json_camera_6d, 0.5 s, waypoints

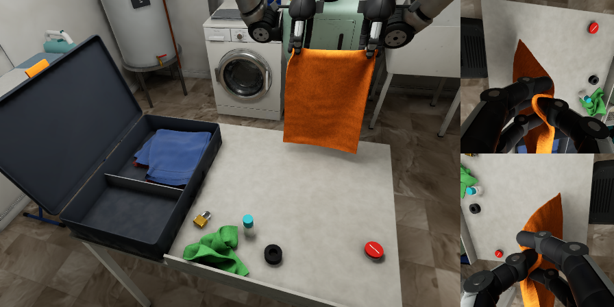R 210 -322 885, 2 86 52, 33 -49 81, 0, tips 0 -8 143, 23 -12 141, 0 10 148, -23 -5 142. L 402 -293 826, 3 85 52, -34 50 -80, 1, tips 0 9 144, 23 6 142, 0 -10 147, -23 3 144. Base. Camera 853, -10 -71 -70
{"right": {"position": [0.210, -0.322, 0.885], "rotation": [-0.944, -0.158, 0.291, 0.330, -0.492, 0.806], "gripper": 0.000, "thumb": [0.000, -0.008, 0.143], "index": [0.023, -0.012, 0.141], "middle": [0.000, 0.010, 0.148], "ring": [-0.023, -0.005, 0.142]}, "left": {"position": [0.402, -0.293, 0.826], "rotation": [0.942, 0.153, -0.299, -0.335, 0.496, -0.801], "gripper": 0.001, "thumb": [0.000, 0.009, 0.144], "index": [0.023, 0.006, 0.142], "middle": [0.000, -0.010, 0.147], "ring": [-0.023, 0.003, 0.144]}, "base": [0.000, 0.000, 0.000]}

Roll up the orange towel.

{"right": {"position": [0.209, -0.321, 0.885], "rotation": [-0.944, -0.160, 0.289, 0.330, -0.495, 0.803], "gripper": 0.000, "thumb": [0.000, 0.011, 0.131], "index": [0.023, -0.014, 0.139], "middle": [0.000, -0.009, 0.139], "ring": [-0.023, -0.009, 0.140]}, "left": {"position": [0.401, -0.291, 0.825], "rotation": [0.942, 0.152, -0.299, -0.334, 0.499, -0.799], "gripper": 0.000, "thumb": [0.000, -0.015, 0.130], "index": [0.023, 0.009, 0.140], "middle": [0.000, 0.008, 0.140], "ring": [-0.023, 0.009, 0.140]}, "base": [0.000, 0.000, 0.000]}
